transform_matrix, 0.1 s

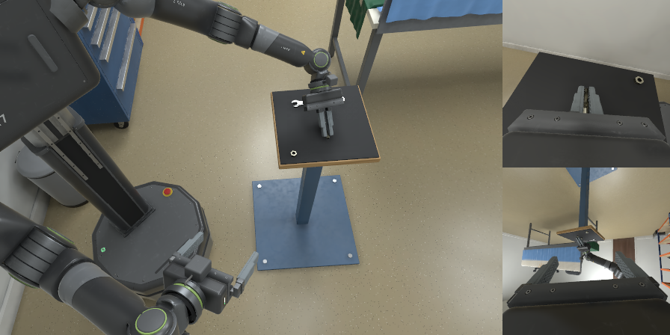R 561 66 203, -23 83 -52, -94 -33 -11, 110. L 487 553 17, 62 -46 -64, -60 -80 0, 8. Camera 751 -20 824, -38 35 -86, 74 67 -5
right matrix: 0.264 -0.938 -0.227 0.561 -0.457 -0.329 0.827 0.066 -0.849 -0.115 -0.515 0.203; gripper: 0.110
left matrix: 0.512 -0.600 0.615 0.487 -0.384 -0.800 -0.460 0.553 0.768 -0.001 -0.640 0.017; gripper: 0.008

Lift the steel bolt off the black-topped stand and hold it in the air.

right matrix: 0.299 -0.930 -0.215 0.555 -0.432 -0.333 0.838 0.062 -0.851 -0.158 -0.501 0.195
left matrix: 0.512 -0.600 0.615 0.488 -0.384 -0.800 -0.460 0.553 0.768 -0.001 -0.640 0.016; gripper: 0.000
